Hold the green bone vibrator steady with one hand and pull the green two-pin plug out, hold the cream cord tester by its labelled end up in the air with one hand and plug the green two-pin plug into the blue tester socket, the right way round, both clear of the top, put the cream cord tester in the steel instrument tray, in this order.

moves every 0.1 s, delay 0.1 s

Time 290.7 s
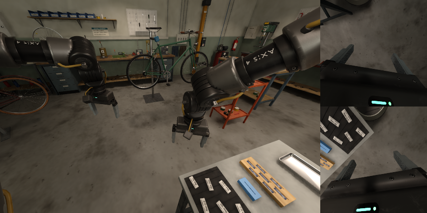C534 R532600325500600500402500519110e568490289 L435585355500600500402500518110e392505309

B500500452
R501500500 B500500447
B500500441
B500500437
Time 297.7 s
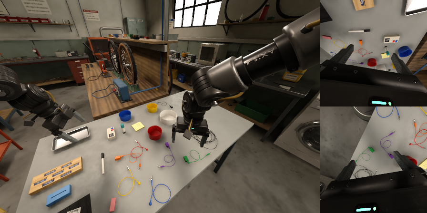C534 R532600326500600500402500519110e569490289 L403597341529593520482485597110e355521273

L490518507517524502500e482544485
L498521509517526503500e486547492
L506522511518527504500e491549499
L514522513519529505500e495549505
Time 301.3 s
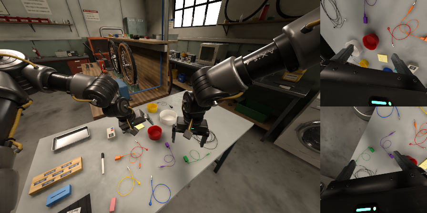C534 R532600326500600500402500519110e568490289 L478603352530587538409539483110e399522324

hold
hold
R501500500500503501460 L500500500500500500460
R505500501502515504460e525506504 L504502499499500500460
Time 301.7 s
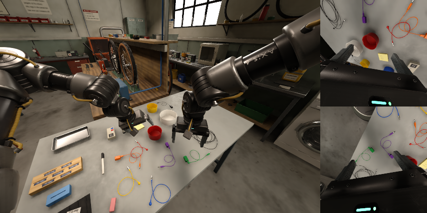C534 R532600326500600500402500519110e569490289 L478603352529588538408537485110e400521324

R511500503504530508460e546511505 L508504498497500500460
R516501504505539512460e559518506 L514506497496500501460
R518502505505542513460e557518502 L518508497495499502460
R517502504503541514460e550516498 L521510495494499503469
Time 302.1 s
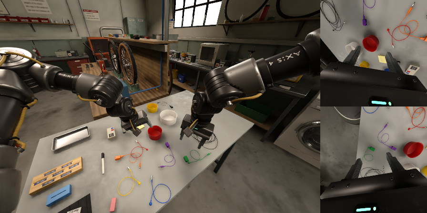C534 R536600327490599507417488555064e583494290 L481605351529589535408536484066e403521326

R515502504502541514471 L523512494493500503500
R513502504501540516500 L524513494492500503500
R514503504499540517500 L526514494491500503500
R516504505498539519500 L527514494491500503500
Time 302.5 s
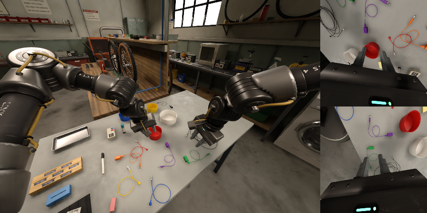C534 R542601329477596518461474588028e601500289 L490610350525593526407530480042e415522330

R516505505497539519500e548530491 L528513493491500502500
R516505504495538520500e546534490 L528513493492500502500
R515505504494538521500e543531487 L527513493492500503500
R515506504493536523500e540528483 L527513494492500503500
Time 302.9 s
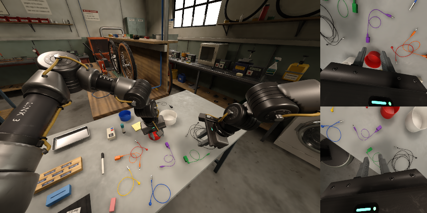C534 R548603330465589528517476596028e619510286 L501615347521596515406525477042e427525334

R515507504492536524500 L527513494492500503500
R516508504491535525500 L527513494492500503500
R515508504490533525500 L527513494492500503500
R516509504489532526500 L527513494491500502500
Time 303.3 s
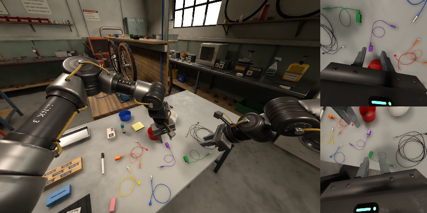C534 R553606332454580538564500577028e633522279 L511620345517598504405518474042e441528336

R515510504487531527500 L527513494491500502500
R516510503486530528500e527534475 L526513494492500503500
R516511503486529529500e524533474 L526513493492500503500
R516511503485527530500 L526513493492500503500
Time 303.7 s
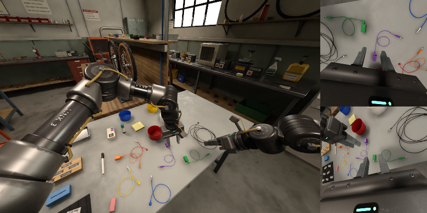C534 R559610333444569546582538542028e645536270 L522626342513599493404511473042e454534336

R516512504484526531500 L526512494492500503500
R516513504483525531500 L525511495493500502500
R516514503483523531500 L522510495493500502500
R515513503484520530500 L517509495494500502500
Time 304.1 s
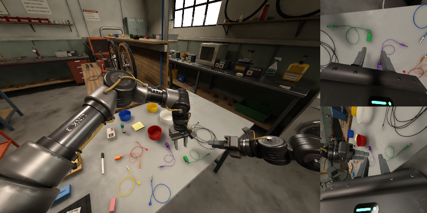C534 R566614335436556554567574502028e652549261 L531630340510598482404505472042e467538334

R513511503486517527500 L514507496495500502500
R510508502489513521500 L512505497497500501500
R507506501491509515500 L510505498497500501500
R503503501 L506503499
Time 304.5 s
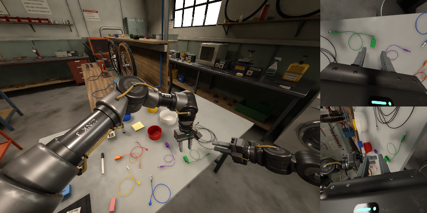C534 R570618336432544559537590476028e656559254 L537632339507597476404500472042e477542331

Re500498501
R500500500500500500500
R499500500
hold
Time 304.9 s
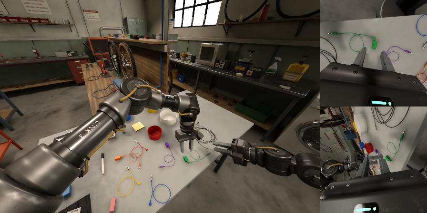C534 R571619336431543559532591472028e656560253 L538633339507597475404500472042e479544330

hold
hold
L499513498500498500500
L499527496500497500500
L499533494500497500500
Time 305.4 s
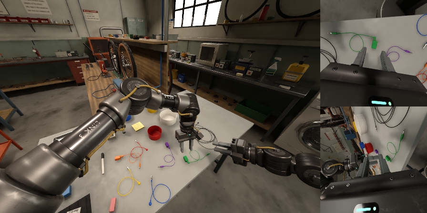C534 R571619336431542559532591472028e656560254 L538635339507597475404500471042e479544330

L500528496
L500521497
L500516497
L500509498
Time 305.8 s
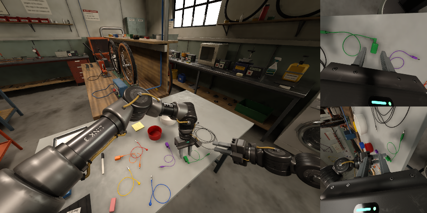C534 R571619336431543559532591472028e656560253 L538646337508597475405500469042e479552331

hold
L500501500
L500500500500500500491
L500500500
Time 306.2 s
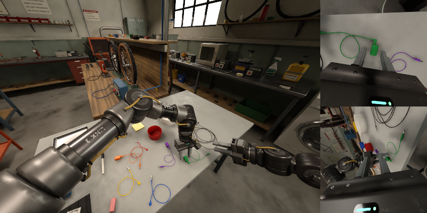C534 R571619336431543559532591472028e656560253 L538648336508597475405500469042e480554331

L500500500500500500491
L500500500500500500491
hold
L499500500500500500491
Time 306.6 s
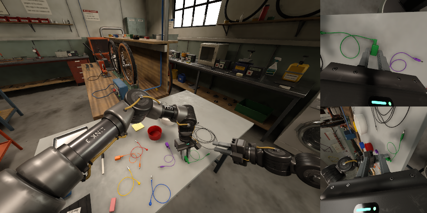C534 R571619336431543559532591472028e656560254 L538648336508597475405500469024e480554331

hold
L500500500500500500492
hold
L500500500500500500492
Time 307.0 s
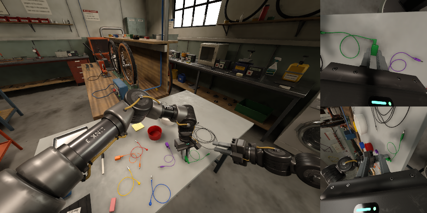C534 R571619336431543559532591472028e656560254 L538648337508597475405500469017e480554331

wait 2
L500487500
L500475501499498499500
L503464507495491495500
R497499500 L506464513490483491500
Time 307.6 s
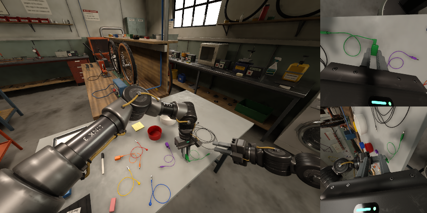C534 R571619336431542559532591472028e656560253 L538642337509596475406500467017e479551331

R485500503 L507467519487478489500
R472501506 L507472520485476488500
R468501507 L508481520484477489500
R472501506 L508488519483479490500
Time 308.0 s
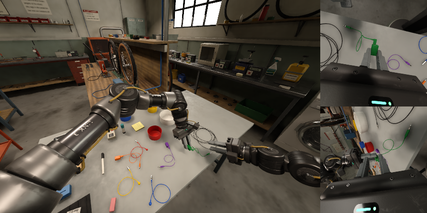C534 R565619338431542559532591472028e654560257 L541630344531588465420505441017e468550335

R478500504 L507493515485483492500
R483500503 L505495511489487494500
R490500501 L503498506494493496500
R495500500
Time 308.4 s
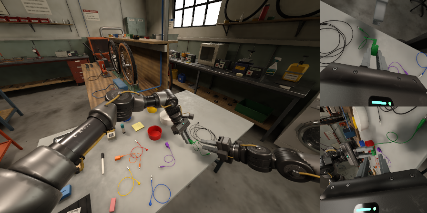C534 R556620339431542559532591472028e651562265 L543628349548577458434500425017e462557337

hold
hold
R501500500
hold
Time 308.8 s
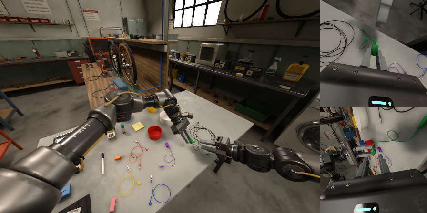C534 R556620339431542559532591472028e650562266 L544628350549576458435500424017e461558338

hold
hold
R494504506500500501491e494499511
R488508512e489502519
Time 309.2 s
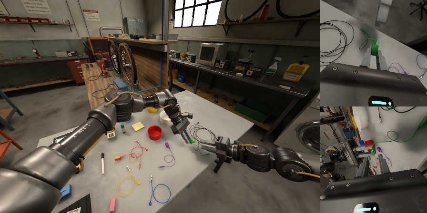C534 R556620340431542559532591472028e650562266 L544628350549576458435500424017e461558337

R484509514e487506521
R486508512
R489506509
R492504507
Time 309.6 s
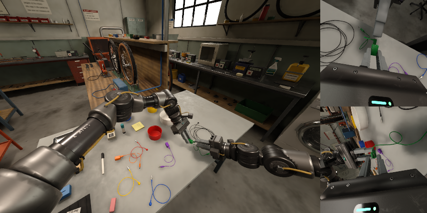C534 R551623344431542559532591472019e646564272 L544628349549576458435500424017e462558337

R495503504 L500499499
hold
hold
R500499500500500500481
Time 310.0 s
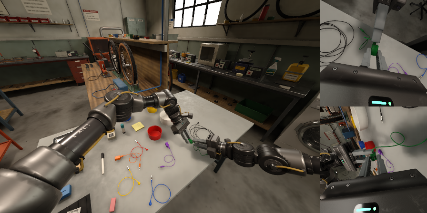C534 R549624346431542559531591472019e644565275 L544627350549576458435500424017e461558337

hold
hold
hold
hold
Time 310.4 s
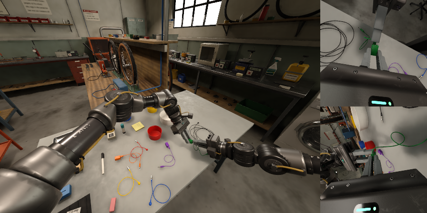C534 R549624346431542559531591472004e644565275 L544627350549576458435500424017e461558338

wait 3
R501500499
R503499498
R504498497
R504498496
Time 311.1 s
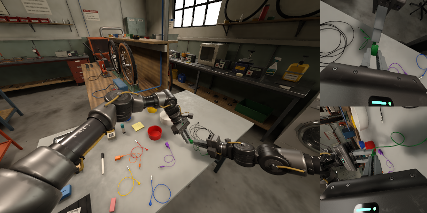C534 R549624346431542559531591472004e644565275 L544627349549576458435500424017e461558337

R505497496
R505497495
R505497495
R504497495
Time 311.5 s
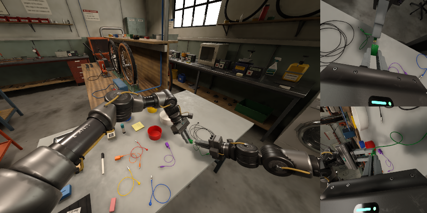C534 R551623344431542559531591472004e646564273 L544628350549576458435500424017e461558337

R503498497
hold
hold
hold
R514496493 L497506493506507503500
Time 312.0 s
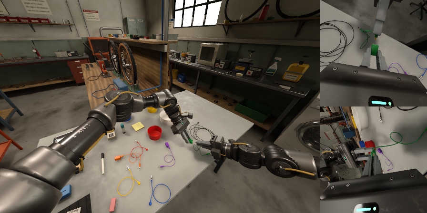C534 R552622343431542559531591472004e647564271 L544627350549576458435500424017e461558337

R528492485 L495513487512514507500
R534490482 L494517481516519509500
R529491484e515489471 L493518480517521510500
R517495491500500499500e508493483 L492519481516522511500
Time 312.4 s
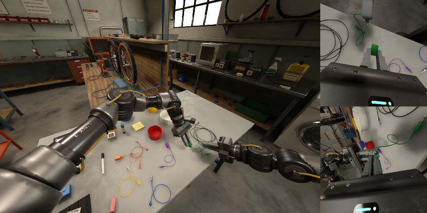C534 R560620339431542559531591472004e652562262 L542632345538584462424504435017e465554336

R506498497e504496492 L491518483514522511500
Re500501499 L492517486511519509500
L494515488509515508500
L496517492506510505500
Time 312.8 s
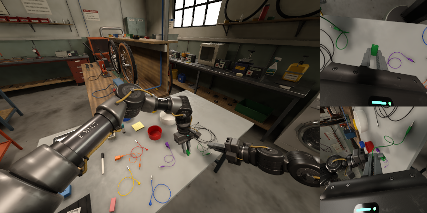C534 R565619337431543559532590472004e654560258 L539638339516594471409503459017e475549333

L498519495503505503500
L498520498501502501500
R499500501 L499516500500501500515
L500509501500500500500
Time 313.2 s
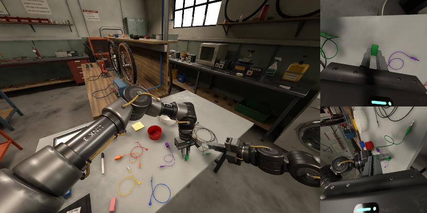C534 R565618337431543559532591472004e654560258 L538645336508597475405500468017e479551331

hold
hold
L500500499
hold
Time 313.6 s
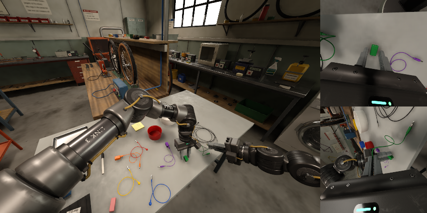C534 R565618337431543559532591472004e654560258 L538648337508597475405500468032e480553331

hold
L500485500500500500540
L498470500500499500540
L488457504501491503540
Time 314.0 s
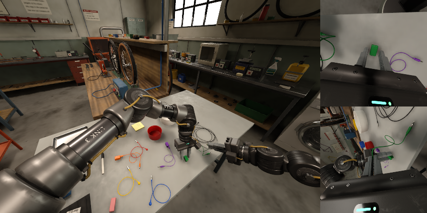C534 R565618337431543559532590472004e654560258 L538647336508597475405500468032e479552331

L474455507502481506535
L460462511503470508500
L450474512504463510500
L445486513504459510500
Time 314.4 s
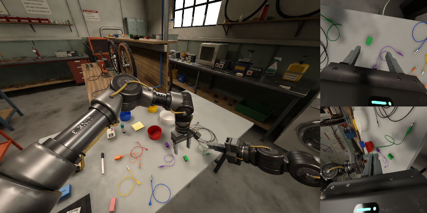C534 R564618337431542559532591472004e654560258 L530631339507598480414496449074e469541334

L445492513505458510500e454489508
L445496512506457509500e453491506
L445497511506458508500e456491503
L444498511506458507500e456488500
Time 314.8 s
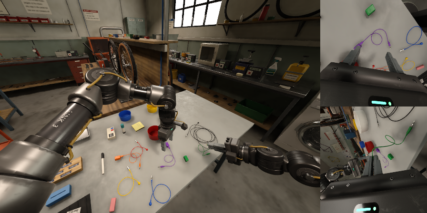C534 R565619337431543559532591472004e654560258 L509627344504599489456492411074e450537337

L444498511506457506500e457488498
L445498510507457504500e456492497
L445497510508458503500e458489494
L445497510508458503500e459488492
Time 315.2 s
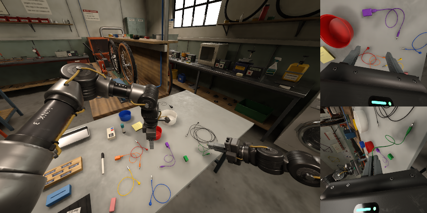C534 R565619337431543559532591472004e654560258 L488626348499600499511499401074e433533337

L445498511508458502500e459492491
L445498511509457501500
L446499513510458499500
L446499514510458498500
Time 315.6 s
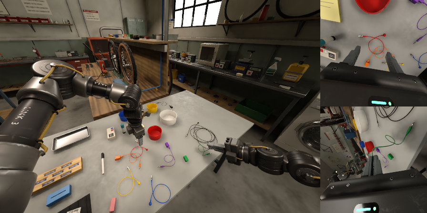C534 R565619337431542559532591472004e654560258 L466625352495600509563510423074e416531334

L446500516510458497500
L447501518511458496500
L448503519511458496500e465507485
L450508522511460495500e467509485
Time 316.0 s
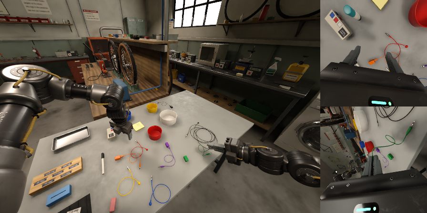C534 R565619337431543559532591472004e654560258 L446625358491598518595514471074e399533328

L453512524511461494500
L459514523511466494500
L466514520509472495500
L475511516507479496500
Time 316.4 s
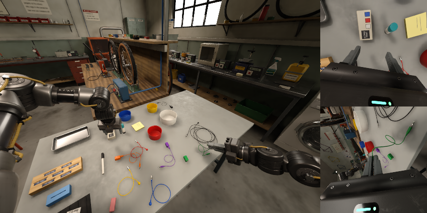C534 R565619337431543559532590472004e654560258 L427629366487596526597507523074e388538323

L481508511505485497500
L490504506504491498500
hold
L500500500
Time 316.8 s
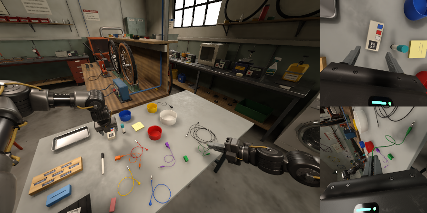C534 R565619337431543559532590472004e654560258 L419633371485594530589500545074e384542321

hold
hold
hold
hold
